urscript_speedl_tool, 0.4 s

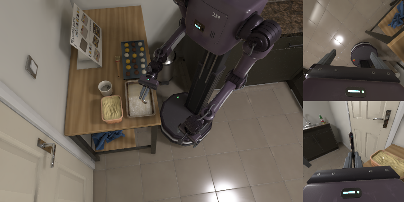R -48 992 577, -39 27 -88, -91 4 41, 9. L 205 1089 368, 0 100 0, -68 0 73, 110. Base. Camera 2014, 1 87 49, 100 -1 0

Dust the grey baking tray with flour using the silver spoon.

speedl(in_tool([0.010, 0.228, -0.014, -0.41, -0.20, 0.34]), a=5) # right
rq_move(255) # right
speedl(in_tool([0.000, 0.001, 0.000, 0.00, 0.00, 0.00]), a=5) # left
rq_move(0) # left
set_base([0.000, 0.000, 0.000])
